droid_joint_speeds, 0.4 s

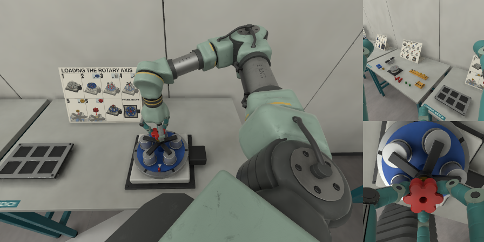R joints 102 56 -112 120 -117 92 -2, 421 -281 199, 0 0 -100, -80 -60 0, 37, tips 0 -26 146, 23 13 146, -23 13 145. L joints 28 97 18 136 -134 65 -26, 441 370 634, 99 -10 -7, -6 -90 43, 142, tips 0 82 147, 71 -41 147, -71 -41 147. Torso joints 437. Base. Head -46 46. Camera 81 -57 673, 48 -50 -72, -72 -70 0

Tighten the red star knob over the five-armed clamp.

[-0.25, 0.04, 0.33, 0.00, -0.15, 0.22, 2.07, 0.84, 0.000, 0.000, 0.000, 0.000, 0.000, 0.000, 0.000, 0.000, 0.000, 0.00, 0.00, 0.00, 0.00, 0.00, 0.00, 0.00, 0.00, 0.000, 0.000, 0.000, 0.000, 0.000, 0.000, 0.000, 0.000, 0.000, 0.000, 0.000, 0.000, 0.000, 0.00, 0.00]
